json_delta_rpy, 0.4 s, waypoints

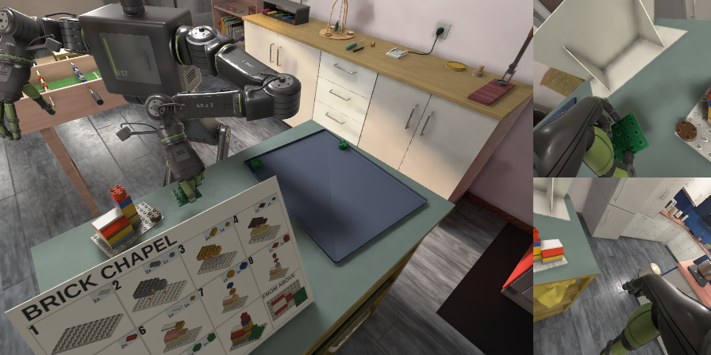R 380 -130 226, 0 0 -100, 100 0 0, 96, tips 15 -12 123, 21 106 124, 4 106 125, -13 107 122, -28 104 102. L 397 270 79, 0 -2 -100, -69 -72 1, 35, tips 15 -12 112, 15 -81 112, 6 -44 64, -10 -43 57, -22 -42 51. Base. Camera 859 588 626, -71 -16 -69, -22 98 1

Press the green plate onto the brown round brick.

{"right": {"position": {"x": -0.3, "y": -0.4, "z": 0.2}}, "left": {"position": {"x": 20.8, "y": -56.3, "z": -7.5}, "rotation": {"roll": -0.1, "pitch": 0.5, "yaw": 15.2}, "grip": 0.21, "thumb": {"thumb_x": 1.4, "thumb_y": -26.0, "thumb_z": -7.3}, "index": {"index_x": 4.0, "index_y": 24.9, "index_z": -8.9}, "middle": {"middle_x": 0.0, "middle_y": 0.0, "middle_z": 0.6}, "ring": {"ring_x": 0.0, "ring_y": -0.3, "ring_z": 0.7}, "little": {"little_x": 0.4, "little_y": 0.4, "little_z": 0.5}}}
